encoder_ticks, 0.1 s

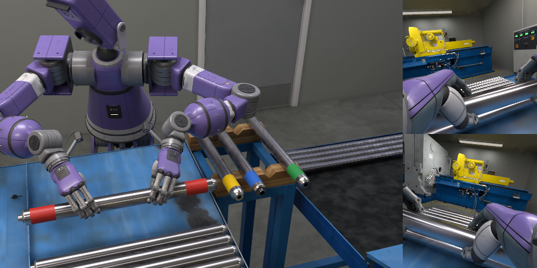R joints 100 32 -71 91 53 -42 55, 645 23 1046, 17 51 -84, 91 24 33, 28, tips 14 23 124, 21 68 125, 4 65 125, -13 62 121. L joints 102 61 -77 117 32 -51 93, 606 169 1050, 41 -40 -82, -91 -25 -34, 29, tips 13 -23 125, 21 -68 125, 3 -65 125, -12 -61 122. Torso joints 430. Base. Camera 1632 252 1843, -86 4 -50, 3 100 2
3185,2411,1239,3088,2656,1571,2674,28,14,23,124,21,68,125,4,65,125,-13,62,121,3203,2746,1167,3376,2410,1466,3107,29,13,-23,125,21,-68,125,3,-65,125,-12,-61,122,430,0,0,2048

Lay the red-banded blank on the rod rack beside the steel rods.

3179,2398,1230,3067,2684,1560,2656,14,18,61,110,20,47,117,4,57,121,-12,59,120,3182,2755,1165,3367,2435,1479,3104,14,19,-62,109,20,-46,117,4,-57,121,-12,-59,121,432,0,0,2048
